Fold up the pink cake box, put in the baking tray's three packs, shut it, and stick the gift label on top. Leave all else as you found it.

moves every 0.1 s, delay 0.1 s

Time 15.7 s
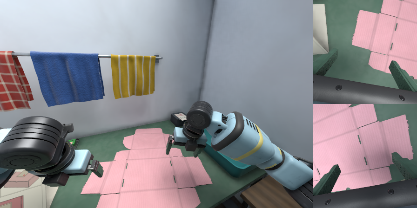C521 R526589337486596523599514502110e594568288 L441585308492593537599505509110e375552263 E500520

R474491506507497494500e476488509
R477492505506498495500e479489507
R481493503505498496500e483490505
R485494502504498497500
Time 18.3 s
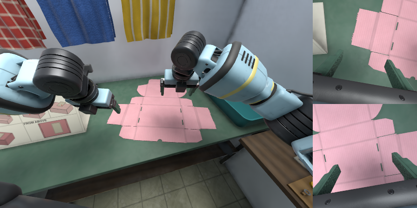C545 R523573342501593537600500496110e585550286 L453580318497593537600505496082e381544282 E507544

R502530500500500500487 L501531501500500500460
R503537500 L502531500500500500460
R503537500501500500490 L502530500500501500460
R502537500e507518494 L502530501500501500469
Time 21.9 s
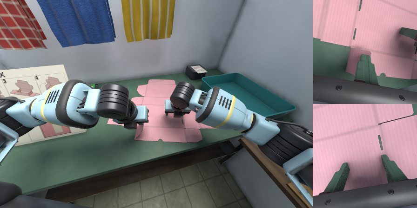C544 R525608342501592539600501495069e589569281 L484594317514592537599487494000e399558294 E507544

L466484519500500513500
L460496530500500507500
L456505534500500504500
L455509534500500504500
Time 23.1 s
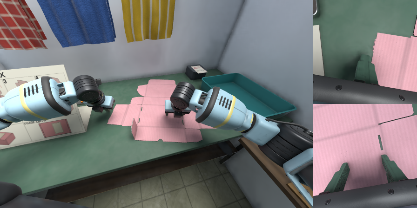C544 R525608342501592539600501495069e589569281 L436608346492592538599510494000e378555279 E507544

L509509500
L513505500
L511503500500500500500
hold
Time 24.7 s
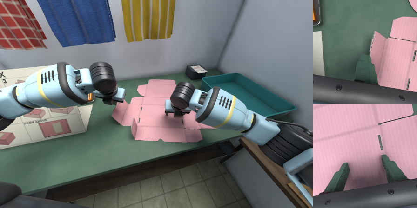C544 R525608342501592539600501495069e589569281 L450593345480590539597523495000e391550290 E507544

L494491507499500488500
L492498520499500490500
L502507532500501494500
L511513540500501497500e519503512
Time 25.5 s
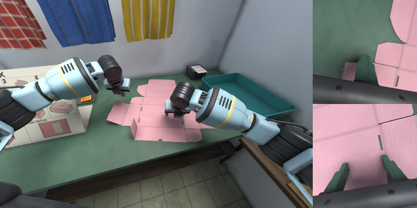C544 R525608342501592539600501495069e589568281 L455598367495593538600508495000e399553294 E507544

L506533510
L505528503
L505518501
L509509500
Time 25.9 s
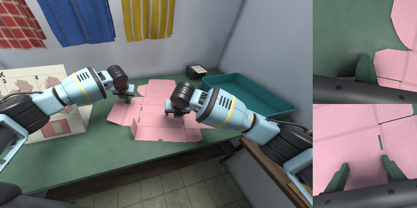C544 R525608342501592539600501495069e589568281 L457610371495593538600508495000e405558296 E507544

L513505500e508499503
L511504500
hold
L505504501
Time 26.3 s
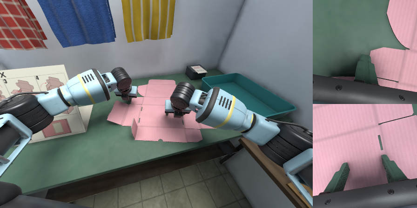C544 R525608343501592539600501495069e589569281 L460611371494592538600508495000e407559297 E507544

hold
L505503501
L506497501
L507490501500501500500
L509482500500501502500
L511478499500501503500
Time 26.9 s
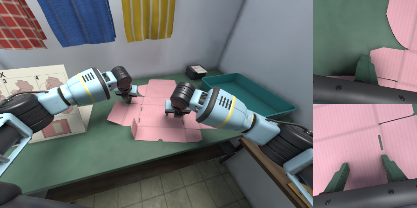C544 R525608342502592539600501495069e590569281 L460609371493592538599509495000e408558297 E507544

L516477499
L521478498
L526482498499500494500
L529488498499500490500
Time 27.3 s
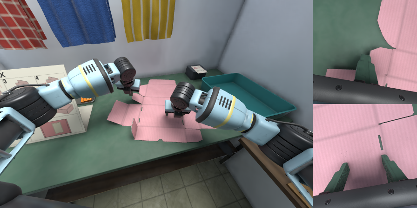C544 R525608342502592539600501495069e589569281 L465599371490592539599513495000e412553300 E507544

L533496498499501487500e507501502
L534502499499501486500e506504501
L531507499499500485500
L529513499498500485500
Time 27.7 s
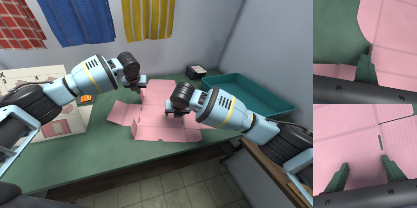C544 R525608342501592539600501495069e589569281 L478596370505592538600496495000e415553301 E507544

L525519499499501485500
L522522500499501484500
L516527501499500483500
R501507500 L510524501499500486500
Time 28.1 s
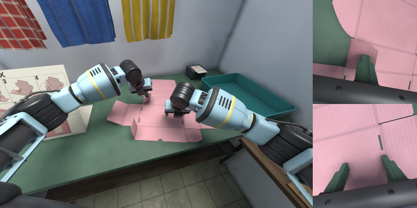C544 R525608342501592539600501495069e589569281 L489602369527589536596474495000e416561300 E507544

R501492500 L500499501500500501500
R504476502499499499484 L492470501501500517500
R518472509 L484453500502500525500e515457513
R533483515500500499468 L479454496501500525523e511458509
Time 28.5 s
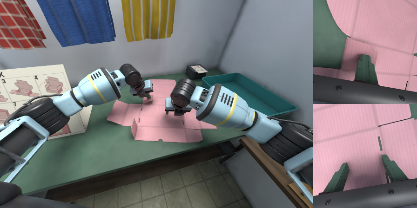C545 R526603342502592538600500495066e590566281 L490602369527589536596473495000e417561299 E507544

R543492521499501498500 L484469481501499518500e500474503
R546496524499500498477 L494488464500499509540e489491498
R545499527500500498500 L501507456500500504534
R542502528500500498480 L507521457500500502540
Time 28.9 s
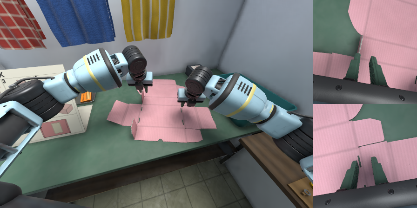C545 R543598351504593537600498495020e597562279 L484589361503593538600499495028e417550301 E507544

R538505533500500497500 L510533461499500501528
R531507534500500496500e491492506 L511538468499500500500
R517506522 L507526481
L502509493
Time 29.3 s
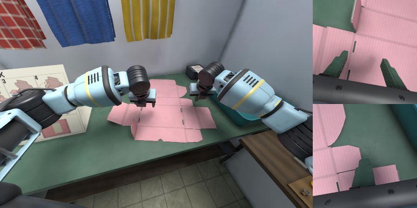C545 R560600366508593537600493495000e596559280 L488602343502593538600500495070e414558299 E507544

hold
hold
hold
hold
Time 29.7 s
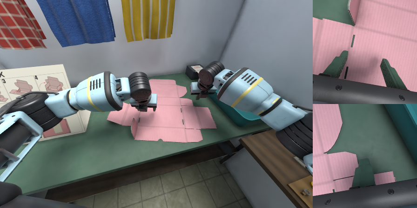C545 R560600366508592537600493495000e596559281 L489602343502593538600500495070e414559299 E507544

R501510501 L502511501
R502519501 L504520501
R501521501500499500500 L504520500e502506499
R497514501 L501514501
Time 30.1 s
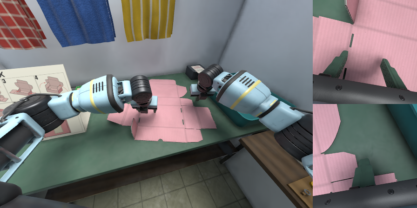C545 R561605367508592537600493495000e596561280 L489607343502593537600500495070e415561299 E507544

R490508500 L500511500
R487504500 L500512499
R490503501
L500513499
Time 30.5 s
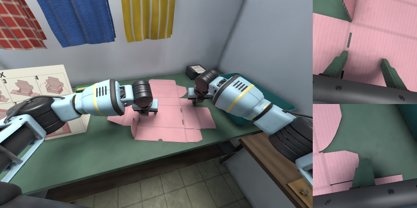C544 R558609367508592538600493496000e593563281 L490610344502592539600500495070e415562299 E507544

hold
hold
R494496502500500500500
R493489502500500499500
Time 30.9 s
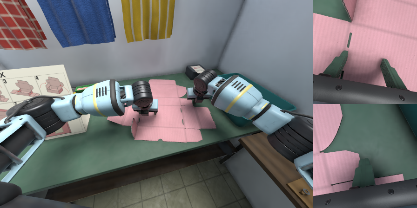C544 R558609367509592538600492495000e593563281 L490610344502592539600500495070e415562299 E507544

R491481502500499498500
R489478501500499498500
R484477501500499499500
R480478502
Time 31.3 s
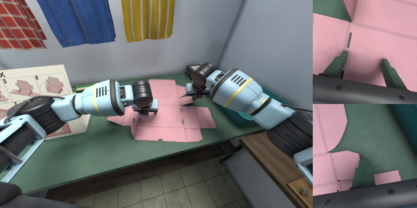C544 R556601367514592538599488495000e591559283 L490610344502592539600500495070e415562299 E507544

R475482502500499506500
R471487502500500511500e492494504
R467496502500500513500 L500513499498500500500
R467501503500500514500
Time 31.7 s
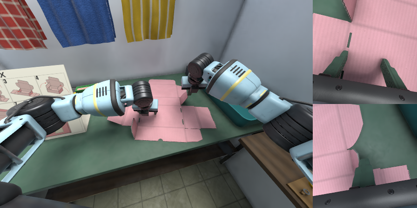C544 R545593368505592538600497495000e587556285 L490610344502592539600500495070e415562299 E507544

R469508503500500515500
R471513503501500515500
R474519503501499515500
R478522502501499516500
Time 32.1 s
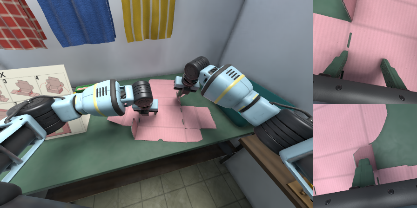C544 R532596368485591538598518495000e584560285 L490610344502592539600500495070e415562299 E507544

R483527502501500517500
R489525502501500514500
R498504501500500501500
R506479501499500488500e496477508
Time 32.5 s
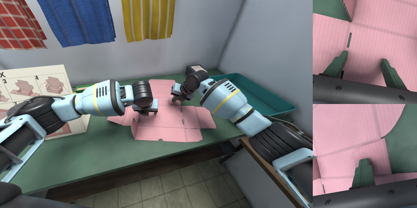C544 R526606368467586539592538496000e584570282 L490610344502592539600500495070e415562299 E507544

R511465501499500482500e493465512
R515464500499500481500
R521467498499500481500
R527473494499501483500
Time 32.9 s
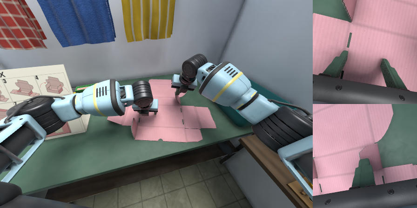C544 R531591368489592539599513496000e582558286 L490610344502592539600500495070e415562299 E507544

R534485483499501488500
R540498473499500493500
R544507469499500496500e548508480
R544511469499500497500e547507477
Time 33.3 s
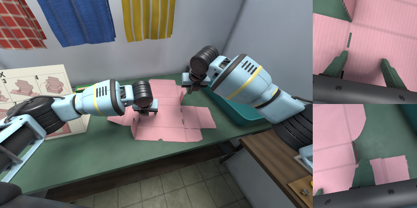C544 R546586359505592538600497495000e591554284 L490610344502592539600500495070e415562299 E507544

R544517472499500497500e544509474
R545522474499500498500
R545526476499500498500
R543528479499500498500
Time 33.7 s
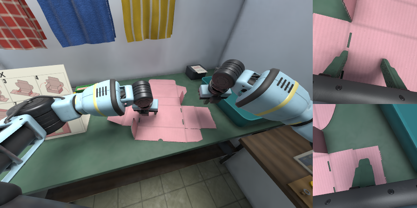C544 R566593347508592538600493495000e611558273 L490610344502592539600500495070e415562299 E507544

R535531483499500498500
R525533488499500498500
R512527494
R501518499
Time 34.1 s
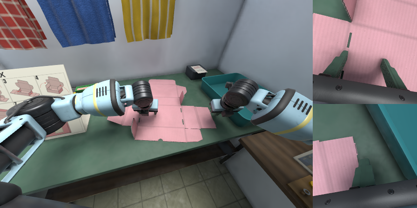C544 R579606340512592537599490495000e622564261 L490610344502592539600500495070e415562299 E507544

R492509501e497501503
R488505502
R489504502
hold
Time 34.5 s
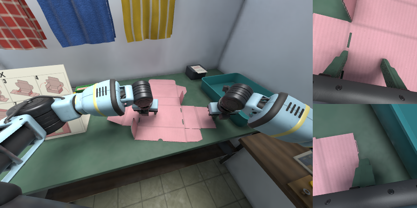C544 R577608340512592538599489495000e621565262 L490610344501592539600500495070e415562299 E507544

hold
R495499501
R494493501
R493487502500499500500
R492483502500499498500
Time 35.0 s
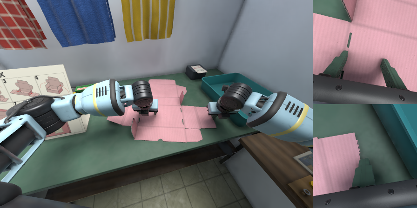C544 R577607340513592537599488495000e620564262 L490610344501592539600500495070e415562299 E507544

R488480502500499497500
R484478502500499496500
R479478503500499495500
R475478503500500495500
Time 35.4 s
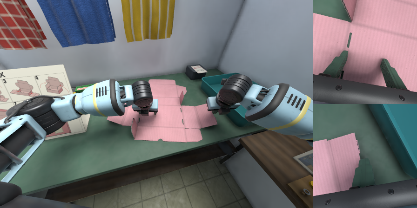C544 R574599340518591537598482495000e618561266 L490610344501592539600500495070e415562299 E507544

R471483503e481488518
R472488503e484492514
R489490500500499507500
R506491495500499512500
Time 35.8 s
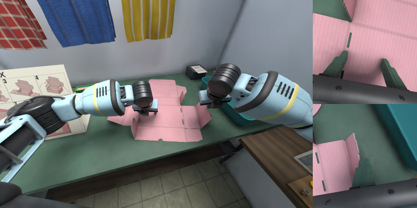C544 R564590340523590537597477495000e610556273 L490610344502592539600500495070e415562299 E507544

R508498482501500511500
R498508470500500507500
R490515463500500504500
R489517461500500502500
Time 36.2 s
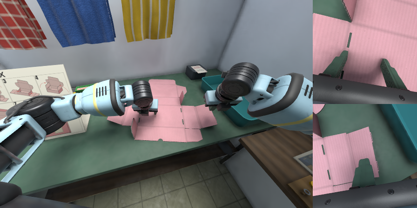C544 R565589333510592538600491496000e618559266 L490610344502592539600500495070e415562299 E507544

R489519464500500502500e511508486
R490522470499500502500e508509488
R492528481
R494534492
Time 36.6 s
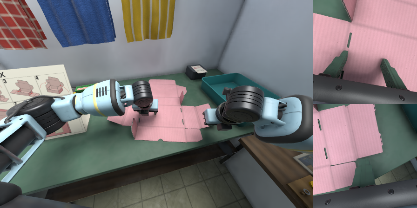C544 R560598317507592538600494496000e623564261 L490610344502592539600500495070e415562299 E507544

R495528499
R495518501
R491509502
R487505502
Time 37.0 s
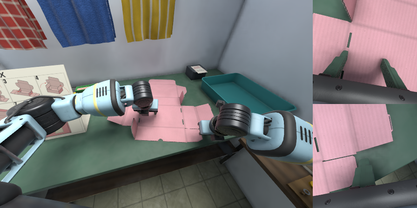C544 R558609315507592538600495495000e622569259 L490610344502592539600500495070e415562299 E507544

R489504502
hold
hold
R494497502500499500500
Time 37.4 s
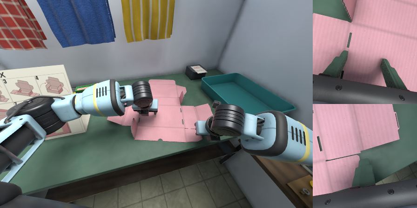C544 R555609315508592538600494495000e619570261 L489610344501592539600500495070e415562299 E507544

R493490502500499498500
R491482502500499497500
R488478502500499497500e489487516
R484477503e489486516
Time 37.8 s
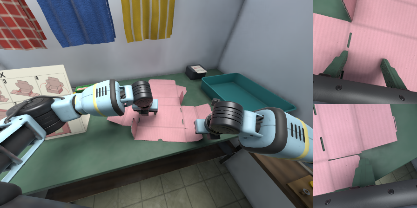C544 R555605315512592537599489495000e617569264 L489610344501592539600500495070e415562299 E507544

R480478503e488484516
R475482503500500506500e490485513
R471488504501500511500e491491509
R467496504501499514500
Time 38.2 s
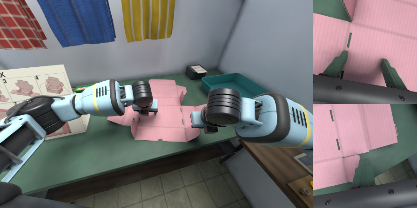C544 R548595315512592537599489495000e613561271 L490610344502592539600500495070e415562299 E507544

R467501504501499515500
R469507503501500515500
R471513503501500515500
R474518502501500515500
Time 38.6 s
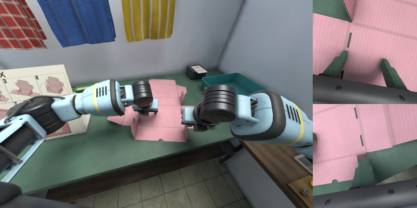C544 R534594316492592538599510495000e609565272 L490610344502592539600500495070e415562299 E507544

R478522502501500516500
R484526502501500516500
R489525502500499514500
R498503501500499501500e501501499
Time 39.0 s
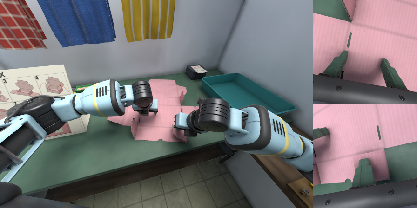C544 R525603316472587540594533496000e610575267 L490610344502592539600500495070e415562299 E507544

R506478501499500488500e491477519
R511465501499500481500e486465526
R515463500499500480500 L500510499
R517468500499499482500 L500497499
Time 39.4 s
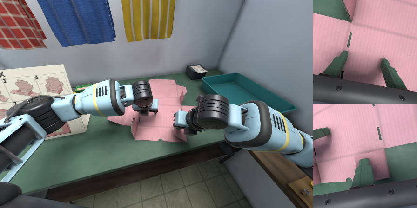C544 R526597316480590539597523496000e607569272 L490610344502592539600500495070e415562299 E507544

R515477499498496485510 L500484499498501500503
R511485496496489488509e500477506 L502478502499506501500
R509490492495482490514e507473501 L503482504498512502505
R507494490493476491500e507478499 L506491507496520504500
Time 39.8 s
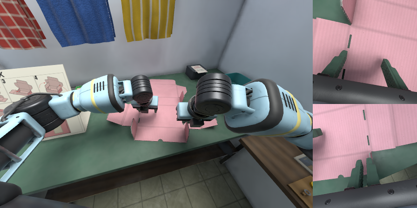C545 R532587315498593536600501504008e605558276 L490605343502593537600501491073e415559299 E507544

R505496489492472491520e504486499 L508497510495527506506
R505499487491469491500e505492498 L508501510495529506500
R505499487491469492508 L506501510495527506505
R504501487493471493500 L506501509495527506500
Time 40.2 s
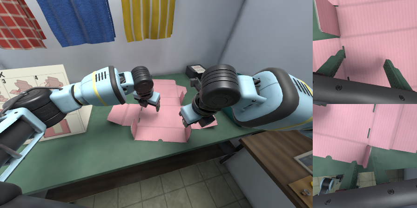C545 R534585310499597525589490544030e607551276 L493603347507596529590506456084e418556301 E507544

R502502487495474493505 L506501509495527506505
R501504487497478494500e504488499 L506501509495527506500
R501506488499480495503e504485498 L505501509495527506505
R501509486501480495500 L505501509496527506500
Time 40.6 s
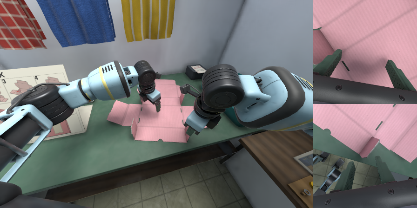C545 R535586304500599517564487575043e608548275 L495603351509598518565508424094e424554302 E507544

R499512483503479495505 L506501509496527505506
R498515481504477495500 L505503509495526506500
R498515481504475495504 L505501509495526506505
R498515480504475495500 L505501509496527506500
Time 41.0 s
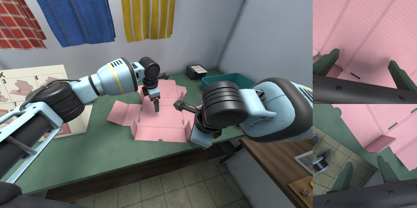C545 R535591297502598522536479591051e610548274 L498604355506600507529505405105e434552303 E507544

R498513481504477495500 L504501509496525505500
R499508488503486497500 L502500506497516503500
R499503496 L501500502
hold
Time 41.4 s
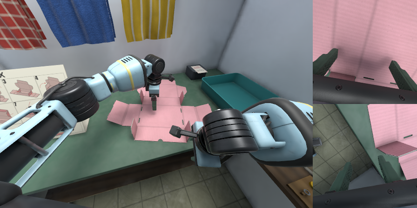C545 R535596290501596528505472596055e611550273 L499604358500600500496500400110e445550303 E507544

hold
R502507501 L499509500
R503514503500499500500 L499517500
R503514505 L500517500e500504500
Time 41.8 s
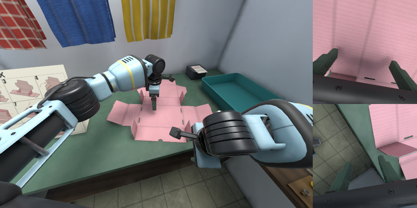C545 R535597290501596528505472596055e611551273 L499605358500600500495500400110e445551303 E507544

R501510506e501502500 L500511500e500502500
R500507505 L500509500
R500503505 L500510500
R500499507 L500509500
